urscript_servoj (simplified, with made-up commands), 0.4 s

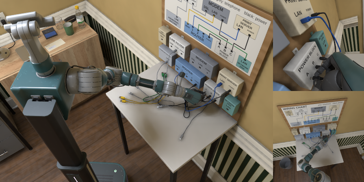R joints 48 2 102 92 -14 -22 32, 313 -708 117, 59 -61 -53, -72 -70 0, 0, tips 12 36 124, 17 56 126, 7 45 63, -10 43 56, -22 42 51. Torso joints 864. Base. Camera -626 -486 1248, 64 11 -76, 8 -99 -8
servoj([0.8430, 0.0294, 1.7834, 1.5996, -0.2457, -0.3821, 0.5625])
rq_move(255)
set_thumb([0.012, 0.036, 0.124])
set_index([0.017, 0.056, 0.126])
set_middle([0.007, 0.045, 0.063])
set_ring([-0.010, 0.043, 0.056])
set_little([-0.022, 0.042, 0.051])
set_torso([0.864])
set_base([0.000, 0.000, 0.0000])

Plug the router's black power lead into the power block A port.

servoj([0.8508, 0.0307, 1.7840, 1.5853, -0.2529, -0.3720, 0.5622])
set_thumb([0.018, 0.065, 0.111])
set_index([0.022, 0.025, 0.110])
set_ring([-0.011, 0.043, 0.056])
set_little([-0.021, 0.041, 0.052])
set_base([0.000, 0.000, 0.0006])
